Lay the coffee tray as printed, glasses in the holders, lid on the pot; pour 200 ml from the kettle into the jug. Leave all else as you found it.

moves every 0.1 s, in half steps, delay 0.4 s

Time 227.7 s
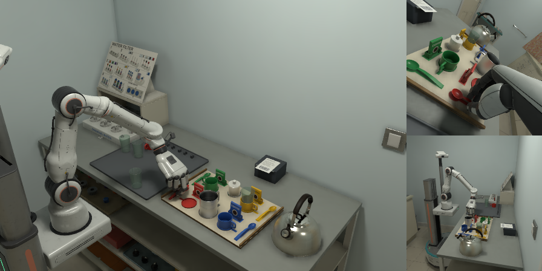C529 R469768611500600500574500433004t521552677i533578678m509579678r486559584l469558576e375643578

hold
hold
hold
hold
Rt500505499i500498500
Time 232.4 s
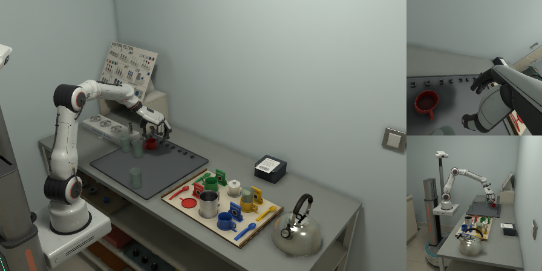C529 R433745702500600498599500513074t521519677i534614678m509614678r486557594l469556584e369649601

R493534517
R501518503
hold
R502498496502500501500
hold
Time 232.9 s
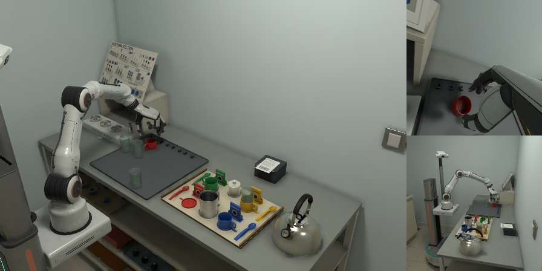C529 R424754722501600499594500533074t521519677i534614678m509614678r486557594l469556584e370655612

R502500496
R500512496
R501524494
R501534494
R501534494
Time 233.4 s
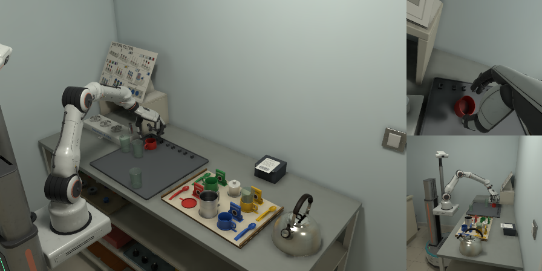C529 R424755723500600500594500533074t521519677i534614678m509614678r486557594l469556584e370655612

R500528496
R499520497
R499510497
hold
hold
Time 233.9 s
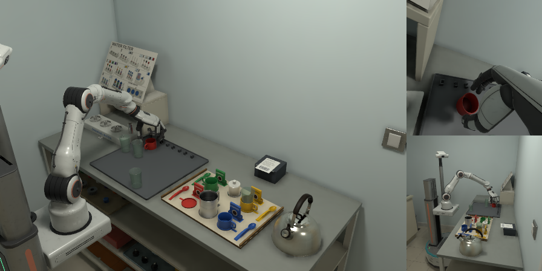C529 R424763722500600500594500533074t521519677i534614678m509614678r486557594l469556584e371657614

hold
hold
hold
R502496496
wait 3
Rt500507500i500495500m500495500
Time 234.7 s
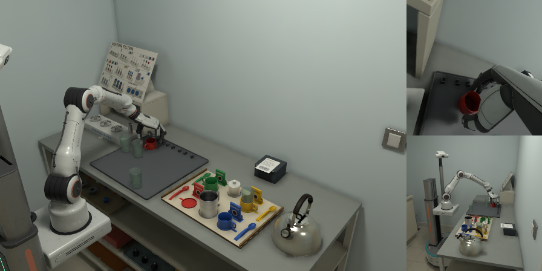C529 R424765722500600500594500533074t521519677i534614678m509614678r486557594l469556584e371657615

hold
Rt500506500i500494500m500495500
Rt500504500i500494500m500495500
Rt500504500i500494500m500495500
Ri500494500m500495500
Rt500499500i500499500m500495500
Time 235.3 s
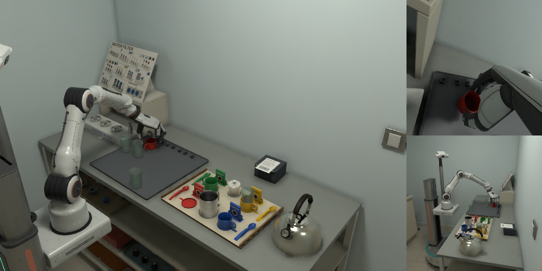C529 R424765722500600500594500533062t522525677i534609679m509609678r486557594l469556584e371657615

Rm500495500
Rt500502499i500497499m500499499
Rt500511499i500493499m500498499r500500498l501500499
Rt501518497i499491498m500495498r500500496l501501496
Rt501521496i499489498m500492498r500500496
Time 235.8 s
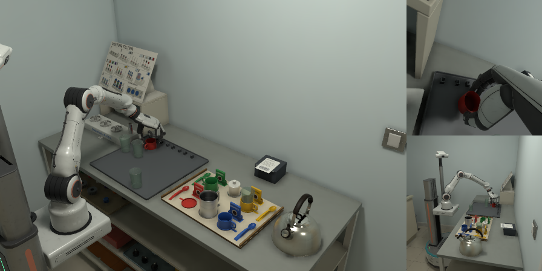C529 R425765722500600500594500533057t521525677i534604679m509602678r486557594l469556584e371657615

R501490498r500500496l501501496
R501476498t502519497i499488498m500491498r500500496l501501497
R502448496r500500496l501501497
R501416494r500501496l500501497
R507402481500506500500r500501496l500501497
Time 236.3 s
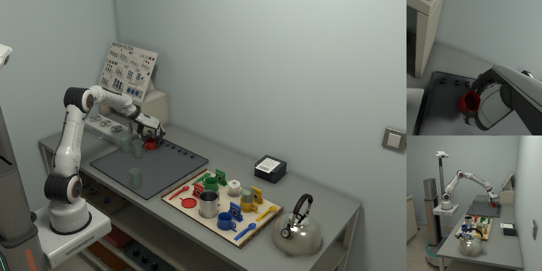C529 R424765722500600500594500533053t521529676i534603678m509602678r486557589l470557580e371657615

R517406464500514500500
R528432438499524502500t502520496r499501496l500501497
R540462410499536502500
R551486389497544501500
R555498382497546501500i498489498r500502499l500500499
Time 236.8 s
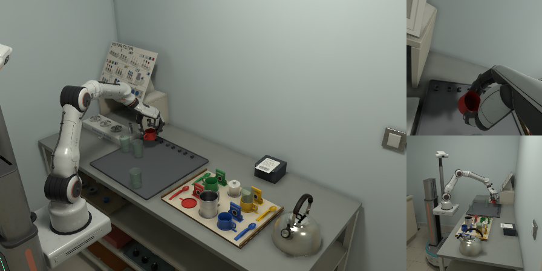C529 R426744718501600501596499528053t521528677i534602678m509602678r486558583l470558575e369652607

R557502378498548499500
R556504376496550498500
R556504376496550500500t503520497r499502499
R557504378497550501500
R558506377496550500500
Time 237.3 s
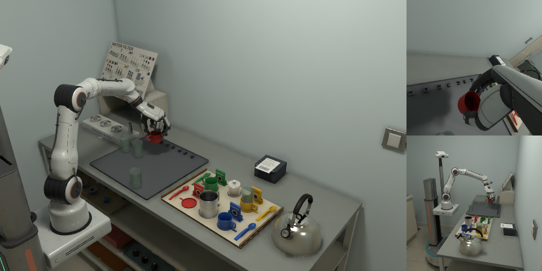C529 R439740690500600502599500489053t521528677i534603678m509602678r486560580l469559573e369646594

R558506377496550500500
R558504377496550500500
R555504377496550500500
R555504377496550498500
R556504376496550498500
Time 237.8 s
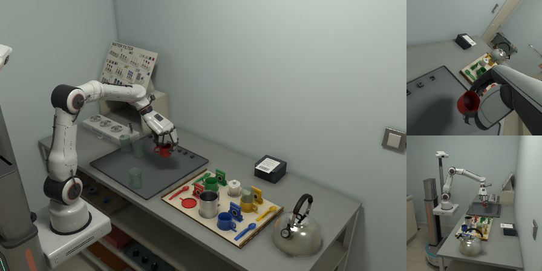C529 R454741657500600502584501446052t522529677i534603678m509600678r485561579l469559572e371644586

R557504374496550500500
R557506378496550500500
R556510380496548500500
R555512382498548499500
R546528400498542499500
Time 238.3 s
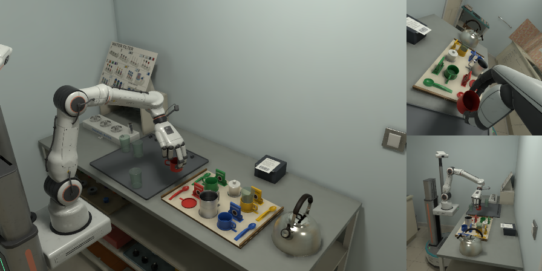C529 R469742624500600502551501414052t522529677i534603678m509600678r485561579l469559572e376644582

R533548425496530500500
R518558453496518500500
R509548478
R502530492
R499512497498502499500
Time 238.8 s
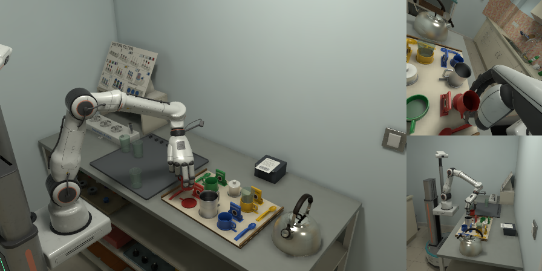C529 R481748597499600502514502401052t522529677i534603678m509600678r485561579l469559572e387647581

R498500499
R498498499t501519496i499488497m500495498
hold
hold
hold
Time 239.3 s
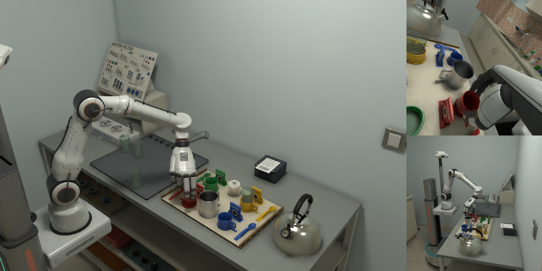C529 R482755594500600500510500401052t522529677i534603678m509600678r485561579l469559572e391648582

R498500499
hold
hold
hold
R494506499
R489514499
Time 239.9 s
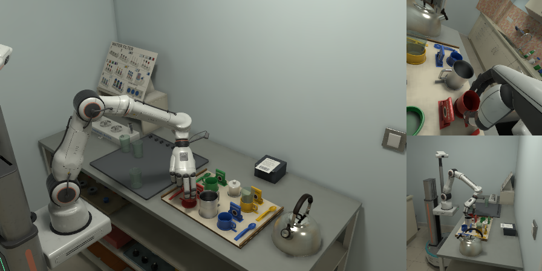C529 R482756594500600500510500401052t521529677i535603678m509600677r485561579l469559572e391648582

R491520500
R496522500
R498520499
R498516499
R498512499
R498508499
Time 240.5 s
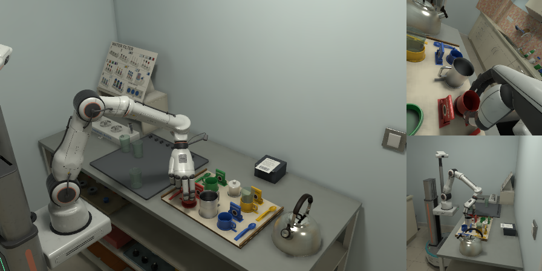C529 R481759594500600500510500401052t521529677i535603678m509600677r485561579l469559572e391649583

hold
hold
R498500499t502515498i498490499m500496499
Rt501505500i499497500m500499500
Rt500499500i500501500m500501500
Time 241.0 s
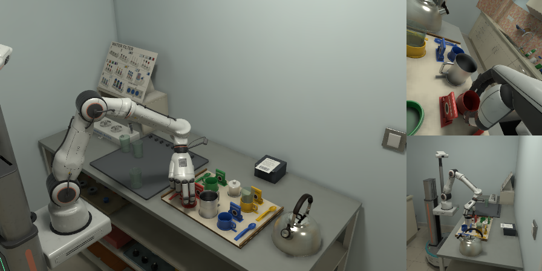C529 R481763594500600500510500401052t521529677i535603678m509600677r485561579l469559572e393649583

Rt500499500m500501500
Rt500499500i500502500m500502500
Rt500498500i500502500m500503500
Rt500495500i500506500m500507500r500499502l500499502
Rt500492500i500508500m500510500r500500505
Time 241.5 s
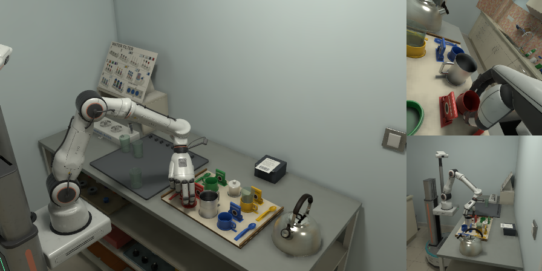C529 R481763594500600500510500401055t521527677i534604678m509601678r485561579l469559572e393649583

Rt500495500i499506500r500499506l501497507
Rr501495506l501499504
Rr501496506l501498508
Rr500499506l501499506
R498496499r500501505l501498504
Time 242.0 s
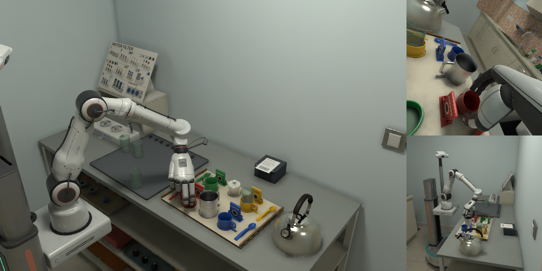C529 R481763594500600500510500401070t521520677i534612678m509611678r485561583l468558574e393649583

R498484499r500500503l501500502
R497468501r500500502
R494458508500496500500
R485456519500490500500
R468462544500482500500
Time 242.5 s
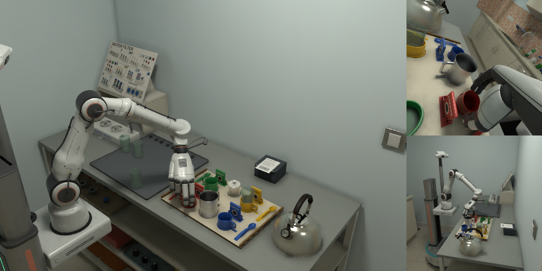C529 R481763594500600500510500401072t521519677i533613678m509613678r486557592l470555584e392649583

R448466570500472500500
R435474590500464500500
R428482600500460500500
R426488603500458500500
R425488605502456501500
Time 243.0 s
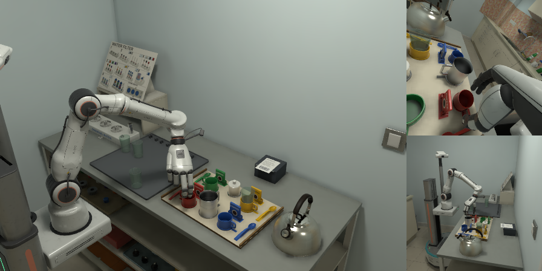C529 R474752604500600500524500403072t521519677i533613678m509613678r486557594l470555584e383646582

R426488603504456502500
R425490605504458502500
R426490603502458501500
R426490608501456503500
R426490608503456504500
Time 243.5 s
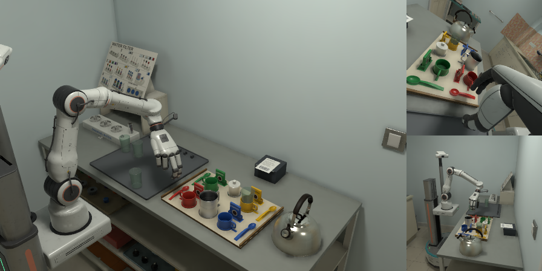C529 R455748633501600499560499420072t521519677i533613678m509613678r486557594l470555584e372643582

R426490608503456504500
R426490603504456502500
R425490605504456502500
R426490608504458502500
R430492603503458504500
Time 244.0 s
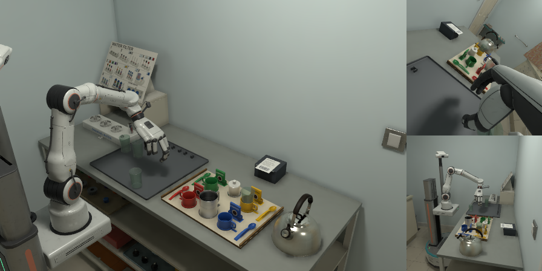C529 R437746659501600498585498447072t521519677i533613678m509613678r486557594l470555584e367643586

R436496593503462504500
R447502576504468502500
R463506553505478503500
R480508530505486503500
R494506511504494502500
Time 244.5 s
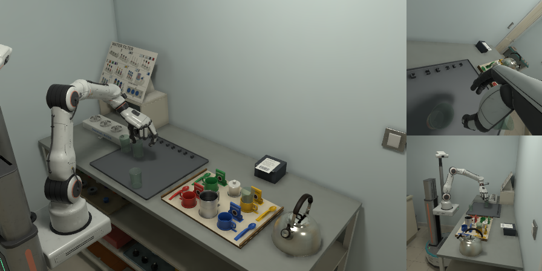C529 R417743688501600498599499484072t521519677i533613678m509613678r486557594l470555584e363646594

hold
hold
hold
hold
hold
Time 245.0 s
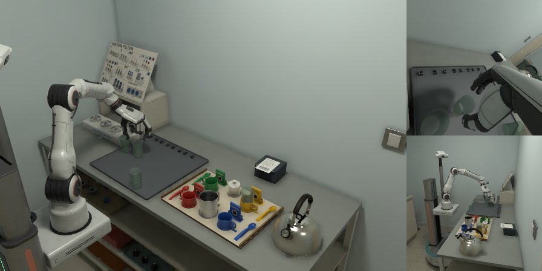C529 R409745699500600499600500499072t521519677i533613678m509613678r486557594l470555584e362647597

R502498496
hold
R502498496
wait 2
R501508498
R501520498
R499532497
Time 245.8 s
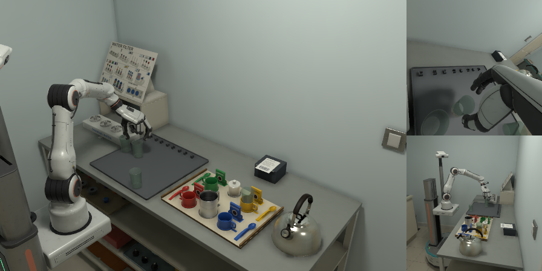C529 R410745699500600500600500499072t521519677i533613678m509613678r486557594l470555584e362647597

R499536497
R501534498
R502528496
R500520496
R499514497
hold
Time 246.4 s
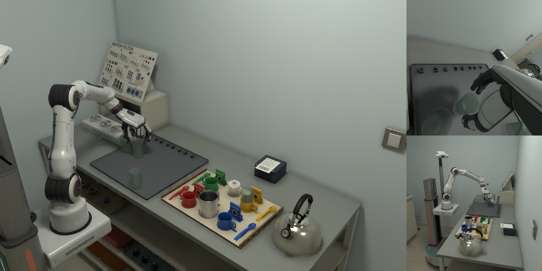C529 R410752699500600500600500499072t521519677i533613678m509613678r486557594l470555584e363648600

R501500498
hold
hold
Rt500505500i500495500m500495500
hold
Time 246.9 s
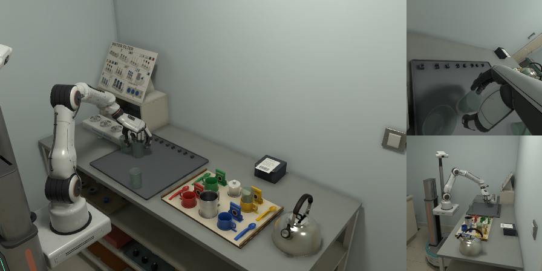C529 R410757699500600500600500499072t521519677i533613678m509613678r486557594l470555584e363649601

Rt500505500i500495500m500495500
Rt500505500i500495500m500495500
Ri500495500m500495500
Rt500504500i500494500m500495500
Rt500505500i500494500m500495500
Rt500505500i500494500m500495500
Rt500501500i500499500m500499500
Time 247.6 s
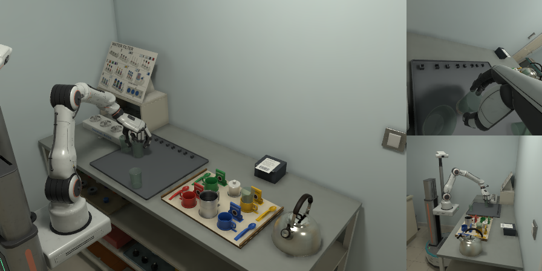C529 R410757699500600500600500499058t521526677i533606678m509605678r486557594l470555584e363649601

Rt500505498i500498499m500499499r500500499l500500499
Rt501509498i500497499m500498499r500500496l500500496
Rt501511498i499495499m500496499l501501496
R501490498r500500496l501501496
R501476498m500495499r500500496l501501496
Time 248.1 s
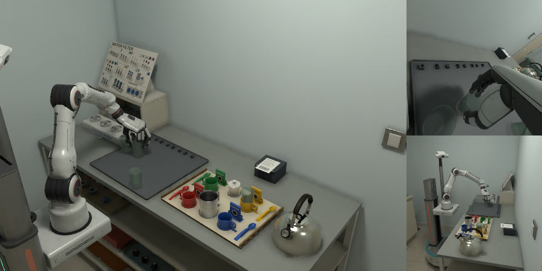C529 R410757699500600500600500499051t521529677i534601678m509601678r486557593l470555584e363649601

R506464489i500494499r500500496
R517458475r500501496l500501497
R536456453500498500500r499501496l500501497
R556458428
R571466406500498500500i499495499r499501496l500501497
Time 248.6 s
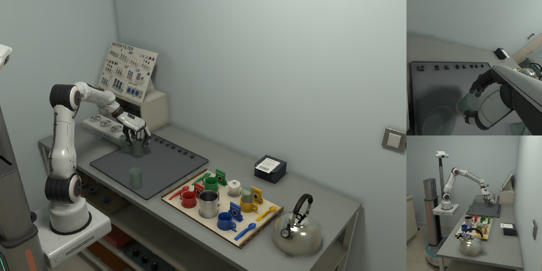C529 R410753699500600500600500499050t522530676i534601678m509601678r486557586l470557578e363648599

R580472399500496500500
R580476398
R580478398499498497500r500502499l500501499
R580480399499496497500
R580480399
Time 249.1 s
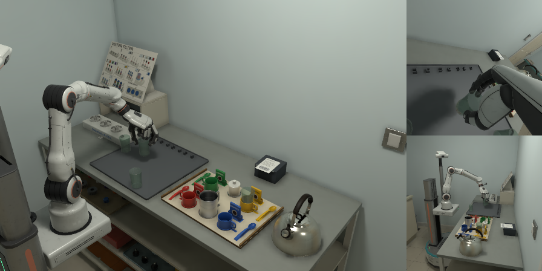C529 R425744679499600500600501501049t522530676i534599678m509601678r486558581l469558573e363642581

R580478399498498499500i500499500m500494498r500502499
R580478398498498499500
R580480398499496497500
R580480399
R582480399499498497500
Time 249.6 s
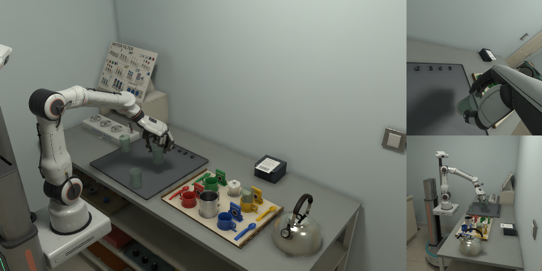C529 R447738651499600500600501505048t522531676i534598678m509602678r486560580l469560573e358640564

R582480399499498497500
R581480400499498497500
R581478400499498497500
R581480400498496499500
R581480400
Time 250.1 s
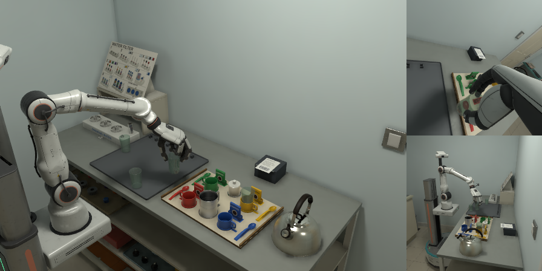C529 R469733623499600501600501508048t522531676i534598678m509602678r486561579l469560572e353640561

R584480399497498496500
R584480399497498496500
R581482400499496497500
R582486399
R582496399499498497500
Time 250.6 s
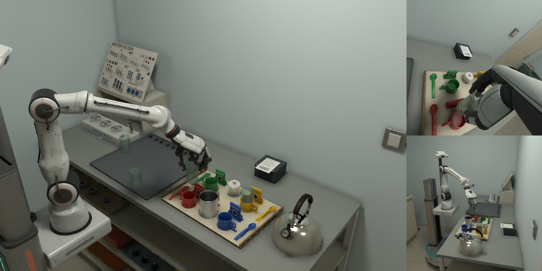C529 R491728595499600501599501512048t522531676i534598678m509602678r486561579l469560572e361640565

R579512401499498497500
R569534414499498497500t499509499
R551556436499498497500
R528560463
R511550483
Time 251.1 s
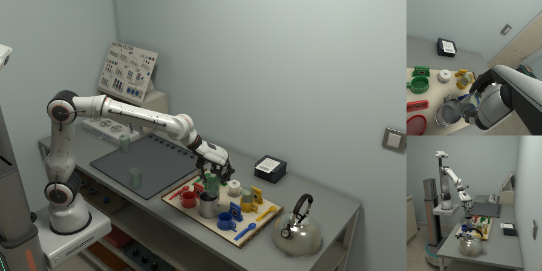C529 R513727568499600501599501515048t522531676i534598678m509602678r486561579l469560572e380643563

R501530498
R498512504
hold
hold
hold
